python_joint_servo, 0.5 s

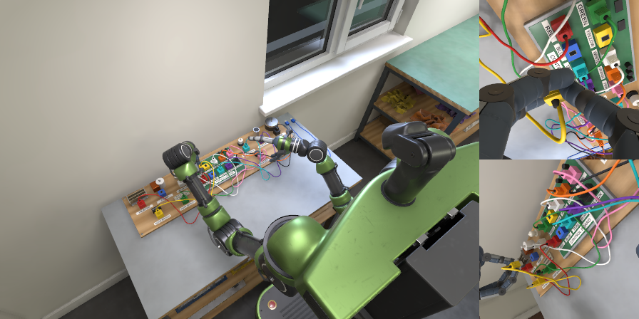R joints -7 -2 136 39 -50 144, 563 -69 1026, 68 37 -63, -45 -47 -76, 126, tips 0 -75 146, 12 74 146, -12 74 146. L joints 7 34 98 36 -92 162, 670 189 985, 3 -27 -96, 86 -49 16, 0, tips 0 8 144, 12 3 142, -12 -16 146. Torso joints 537. Base. Camera -51 446 1995, 51 -33 -79, -56 -83 -2
right.servo_j([-0.121, -0.034, 2.371, 0.677, -0.877, 2.517])
right.gripper.move(0.126)
right.move_thumb(0.000, -0.075, 0.146)
right.move_index(0.012, 0.074, 0.146)
right.move_middle(-0.012, 0.074, 0.146)
left.servo_j([0.119, 0.598, 1.703, 0.622, -1.612, 2.827])
left.gripper.move(0.000)
left.move_thumb(0.000, 0.008, 0.144)
left.move_index(0.012, 0.003, 0.142)
left.move_middle(-0.012, -0.016, 0.146)
torso.move(0.537)
base.move(0.000, 0.000, 0.000)

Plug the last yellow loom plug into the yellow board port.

right.servo_j([-0.121, -0.034, 2.372, 0.678, -0.878, 2.517])
right.move_thumb(0.000, -0.075, 0.145)
left.servo_j([0.061, 0.747, 1.173, 0.707, -1.251, 2.715])
left.move_thumb(0.000, -0.021, 0.126)
left.move_index(0.012, 0.020, 0.131)
left.move_middle(-0.012, 0.021, 0.124)
